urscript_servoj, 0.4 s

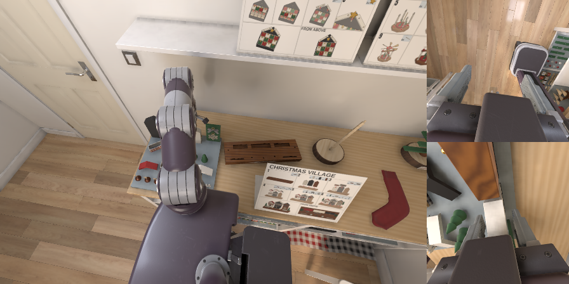R joints 75 62 16 79 0 22 -76, 171 -613 135, 0 0 -100, 1 -100 0, 52. L joints 48 19 21 107 0 33 -48, 300 453 341, 0 0 -100, 0 -100 0, 94. Torso joints 882. Base. Head -80 59. Camera -47 -68 962, 9 -51 -86, -98 -17 0
servoj([1.3160, 1.0898, 0.2777, 1.3846, 0.0014, 0.3895, -1.3296]) # right
rq_move(113) # right
servoj([0.8358, 0.3351, 0.3744, 1.8605, -0.0001, 0.5729, -0.8358]) # left
rq_move(0) # left
set_torso([0.882])
set_base([0.000, 0.000, 0.0000])
set_head([-1.3960, 1.0288])

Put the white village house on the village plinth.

servoj([1.3157, 1.0883, 0.2799, 1.3868, -0.0021, 0.3805, -1.3260]) # right
rq_move(184) # right
set_base([0.000, 0.000, 0.0004])
